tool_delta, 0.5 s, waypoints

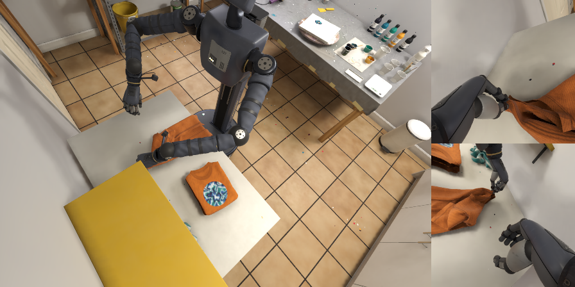R -293 896 630, 0 100 0, -15 0 -99, 31, tips 15 23 124, 21 70 126, 4 70 126, -13 70 122, -28 73 109. L -219 965 345, -8 100 -5, 99 8 6, 0, tips 15 -46 123, 23 -54 127, 8 -53 127, -12 -47 122, -28 -49 109. Base. Camera 1040, 12 89 45, 99 -13 0

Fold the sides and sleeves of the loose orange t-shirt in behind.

R504501501500500501497t500502500i500498500m500498500r500498500l500498500 L500500503499499500500t506464478i495527487m496515492r500499500l500500500 B500500500
